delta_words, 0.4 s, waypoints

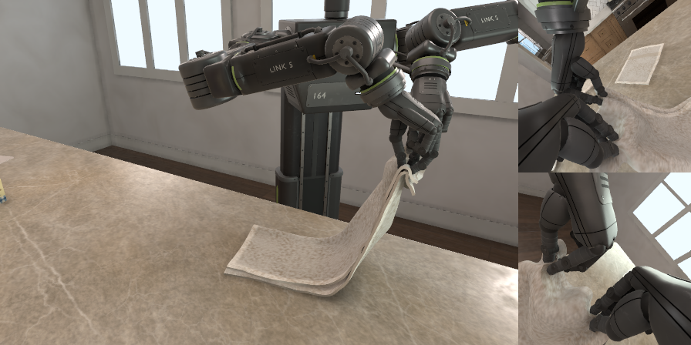R 230 226 562, 0 100 0, 97 0 -25, 1, tips 13 28 105, 21 40 105, 5 43 106, -8 36 47, -18 35 43. L 264 225 639, 0 100 0, 27 0 96, 0, tips 13 -30 104, 21 -42 105, 5 -41 105, -9 -36 47, -18 -35 43. Camera 1404, -1 39 92, 100 1 0

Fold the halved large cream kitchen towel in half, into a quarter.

R left 26 down 27 away 11 ccw 8 close 1t507547470i490478487m497477484r500500500l501499501 L left 29 down 27 away 13 cw 8t507457471i492522487m497520485r500501500l500500500
